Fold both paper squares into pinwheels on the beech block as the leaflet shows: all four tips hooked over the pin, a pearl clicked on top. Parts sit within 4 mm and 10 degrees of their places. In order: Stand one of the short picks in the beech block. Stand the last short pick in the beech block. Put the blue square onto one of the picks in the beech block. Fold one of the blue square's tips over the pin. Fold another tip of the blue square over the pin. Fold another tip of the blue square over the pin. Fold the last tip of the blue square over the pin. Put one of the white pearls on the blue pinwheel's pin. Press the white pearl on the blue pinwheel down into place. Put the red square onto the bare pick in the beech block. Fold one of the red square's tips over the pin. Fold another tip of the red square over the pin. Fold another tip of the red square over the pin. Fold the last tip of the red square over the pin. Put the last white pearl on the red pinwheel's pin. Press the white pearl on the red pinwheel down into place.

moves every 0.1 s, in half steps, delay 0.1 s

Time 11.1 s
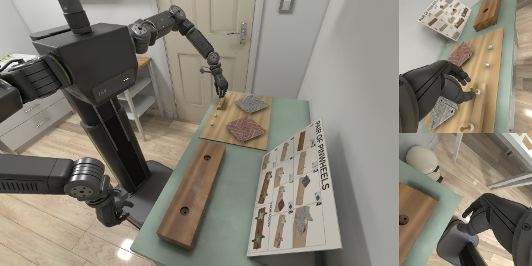C542 R438634313531580552458560432008t512525605i513554605m505537562r492534556l482533550e365554303 L520648490500600500456500590022t512478604i520444605m506443606r491466556l482467550e463555537

L500548500
L498540500
L496526501
L496516501
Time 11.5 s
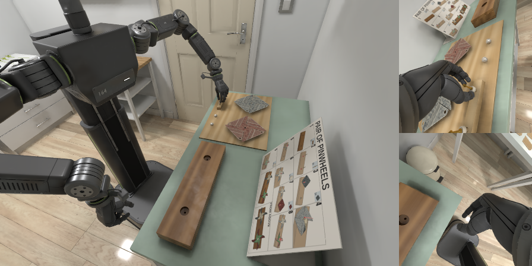C542 R438634313531580552458560432008t512525605i513554605m505537562r492534556l482533550e365554303 L520656490500600499456501590022t512478604i520444605m506443606r491466556l482467550e467559535

hold
hold
hold
Lt500497500i500502500m500503500
L500498500502498502500t500495500i500505500m500506500
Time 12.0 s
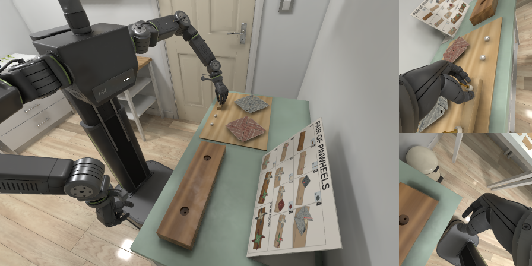C542 R438634313531580552458560432008t512525605i513554605m505537562r492534556l482533550e365554303 L520658491500600499456501590021t512477604i520444605m506443606r491466556l482467550e467559534

hold
L498500500t500496500i500505500m500506500
Lt500496500i500505500m500506500
Lt500496500i500505500m500506500
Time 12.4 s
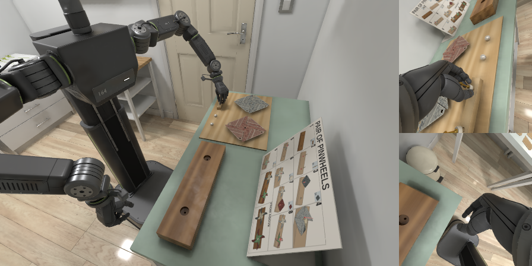C542 R438634313531580552458560432008t512525605i513554605m505537562r492534556l482533550e365554303 L520658491500600500455499589011t513473604i520449605m506449606r491466556l482467550e467559534

Lt500501500i500506500m500501499
Lt501494498i499502499m500503498r500500499
Lt501488496i498503498m499505497r500500497l501500498
Lt502485495i498504497m499506497
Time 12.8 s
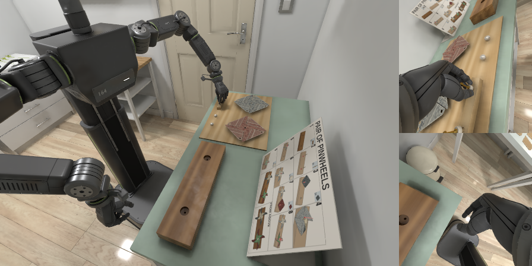C542 R438634313531580552458560432008t512525605i513554605m505537562r492534556l482533550e365554303 L520658491500600501455499589007t513472605i520452606m506453605r491466556l482467550e467559534

Lt501489497i499504498m499505498
Li499506498r500500498l501500498
Li499507498r500500498
Lr500500498l500500498
